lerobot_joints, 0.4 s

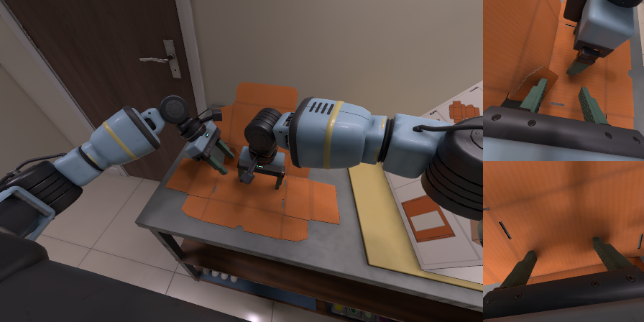R joints 122 1 -108 74 94 -73 74, 540 42 835, 8 0 -100, 2 100 0, 99. L joints 85 40 -53 88 96 -78 126, 558 149 872, -2 -64 -77, -100 3 0, 56. Torso joints 384. Base. Head 13 47. Camera 199 18 1287, 66 16 -73, 23 -97 0
{"right_j1.pos": 121.7, "right_j2.pos": 0.8, "right_j3.pos": -107.8, "right_j4.pos": 73.8, "right_j5.pos": 93.7, "right_j6.pos": -72.6, "right_j7.pos": 74.0, "right_grip.pos": 90, "left_j1.pos": 85.5, "left_j2.pos": 39.7, "left_j3.pos": -53.4, "left_j4.pos": 88.3, "left_j5.pos": 95.9, "left_j6.pos": -77.9, "left_j7.pos": 125.8, "left_grip.pos": 51, "t1.pos": 384.3, "forward.pos": 0.0, "left.pos": 0.0, "turn_left.pos": 0.0, "pan.pos": 13.3, "tilt.pos": 47.0}

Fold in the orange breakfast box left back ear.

{"right_j1.pos": 120.8, "right_j2.pos": 0.7, "right_j3.pos": -108.6, "right_j4.pos": 73.4, "right_j5.pos": 93.2, "right_j6.pos": -72.1, "right_j7.pos": 74.2, "right_grip.pos": 90, "left_j1.pos": 84.4, "left_j2.pos": 46.6, "left_j3.pos": -49.7, "left_j4.pos": 89.1, "left_j5.pos": 100.3, "left_j6.pos": -81.6, "left_j7.pos": 121.2, "left_grip.pos": 51, "t1.pos": 383.9, "forward.pos": 0.0, "left.pos": -0.1, "turn_left.pos": 0.0, "pan.pos": 13.3, "tilt.pos": 47.0}
